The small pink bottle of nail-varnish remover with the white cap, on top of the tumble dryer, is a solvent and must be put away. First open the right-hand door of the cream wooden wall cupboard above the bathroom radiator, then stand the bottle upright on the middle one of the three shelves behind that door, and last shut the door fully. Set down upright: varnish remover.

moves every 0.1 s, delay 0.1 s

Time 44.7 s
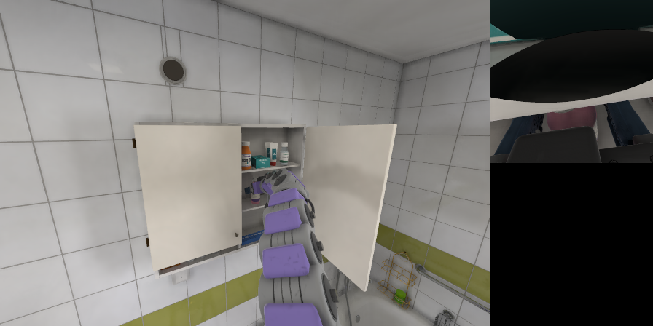C512 R515579440462545581590500543068e529553330

R501498496
R503500492
R507501485
R512500474
R516496464500500499460
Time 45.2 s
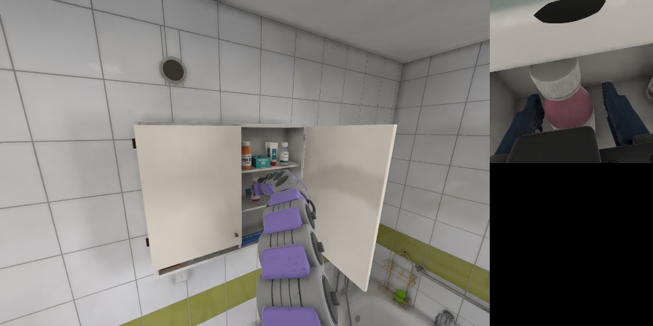C512 R517580436461545581590500543068e529551325

R518496457499500499460
R522498454499500500460
R525500453499500499460
R529503454499500499460
R532505455499500499468
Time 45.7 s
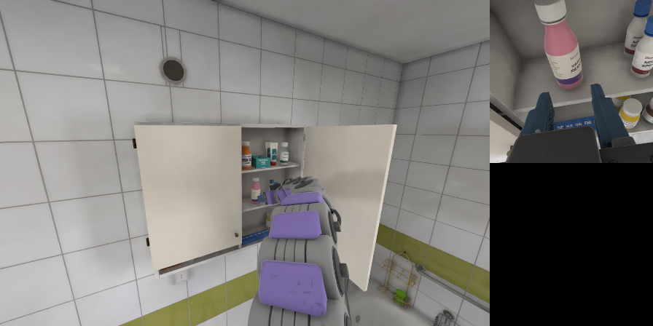C512 R527580416462544581590500543039e531544310

R536506457
R539506458499500500500e526496472
R540506459
R540508458
R539507458
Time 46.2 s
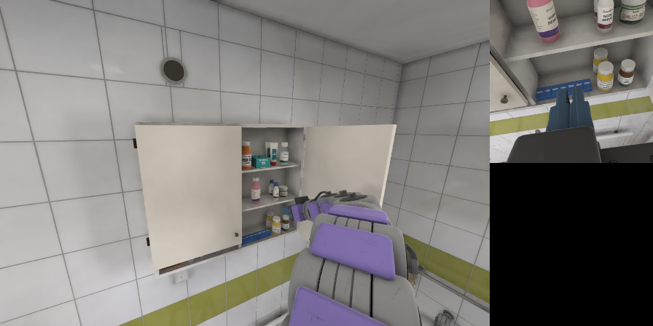C512 R546583395462544581591500542005e542542293

R539506459
R539506458500499500500
R539507458e529503473
R539507458500500500500
R538507458
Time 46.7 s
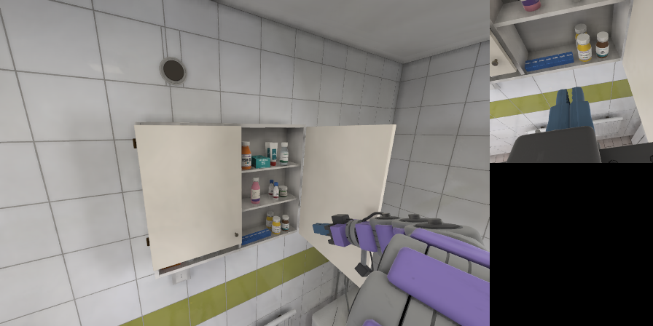C512 R567588373461543581590500543005e556543279

R539508458500500500500
R539508459
R540507463
R542505474
R544504487
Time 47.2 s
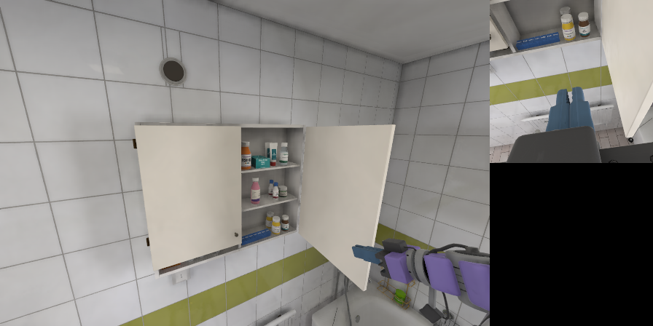C512 R591593351461542582590500543005e573547266

R547502503500500500500
R548500514
R549500519
R544500518
R531499513
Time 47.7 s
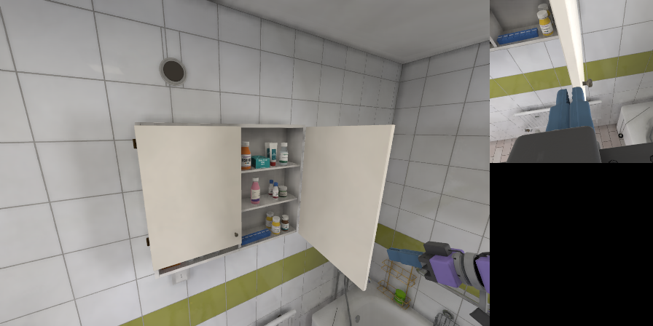C512 R614594355460543581590501544005e591553273

R518498508
R507497503
hold
hold
hold
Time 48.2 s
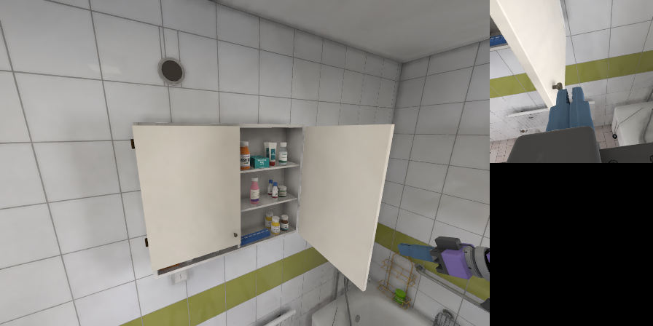C512 R623594358461542582590501543005e599558276

hold
hold
R498499501
R497499502
hold
R498499500
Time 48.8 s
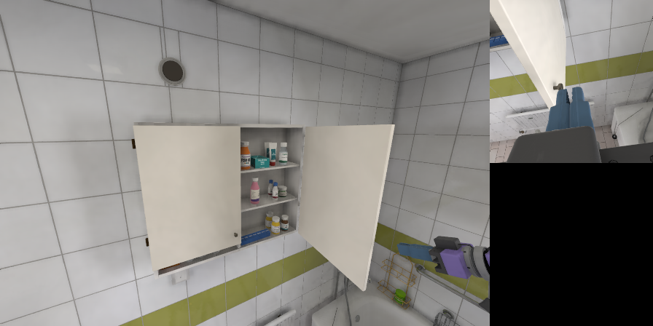C512 R623594359461542582590500543005e599558276

hold
hold
R495499505
R492499512
R486498521
R480498527
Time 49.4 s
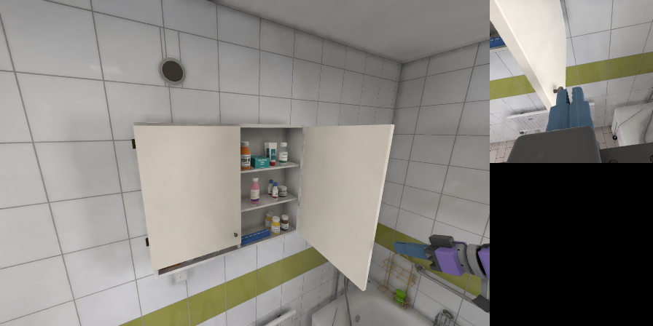C512 R622594362461542582590500543005e598558278

R472498525
R466498517
R459498505e472488497
R453497494e467486489
R449497490
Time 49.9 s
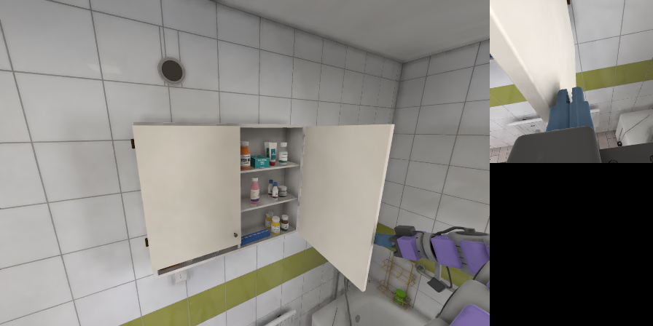C512 R607594371461542582590500543005e587553283

R450497490
R450498493
R451499496500499500500
R450498499
R451498503
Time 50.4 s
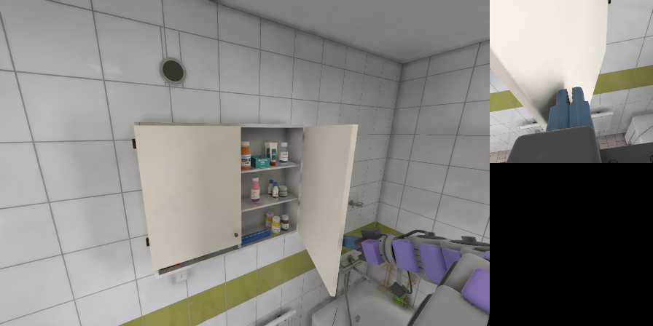C512 R580594368461542582591500542005e566546276

R451499507
R452498510e469496501
R452498513e471497503
R452498516e473498506
R455498520e475499509
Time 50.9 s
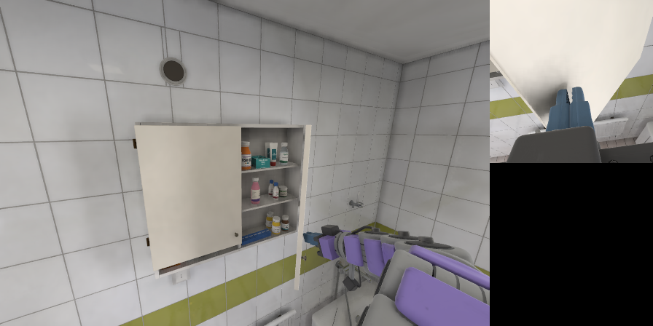C512 R554594373461542582590500543005e548544276

R456498522e477500512
R459499525e479500516
R460499528e482500519
R465499529
R469499527
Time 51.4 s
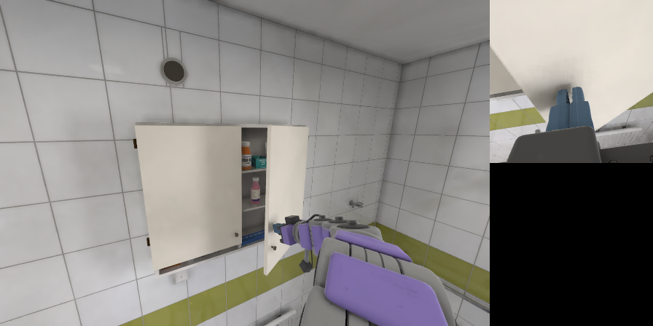C512 R529594388461542582590500543005e534544286

R475498525
R478497524
R482498521
R486498519
R490498516
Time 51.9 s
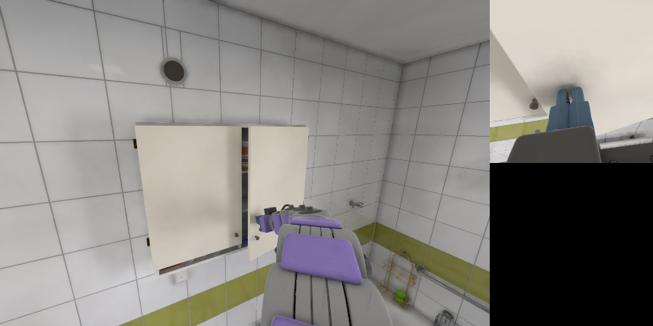C512 R518594400461543582590500543005e528545295

R493498513
R494498510
R494498508
R496498505
R498498502
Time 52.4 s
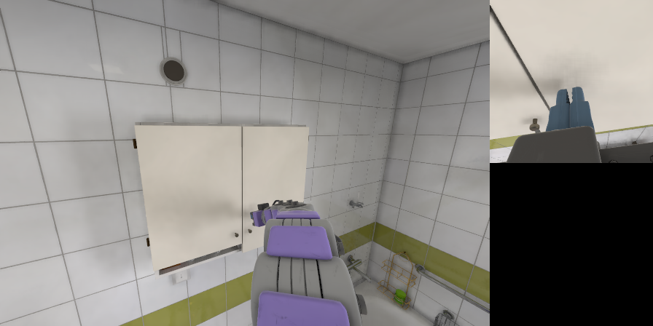C512 R513594408461543582590500543005e525546301

R500498500
hold
R500498498
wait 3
R500498497
R500498496
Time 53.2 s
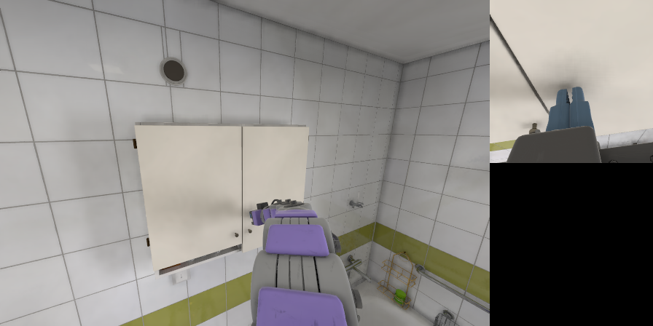C512 R512594409461542582590500543005e525546302

R500498496
hold
R500498498
Re505500500
hold
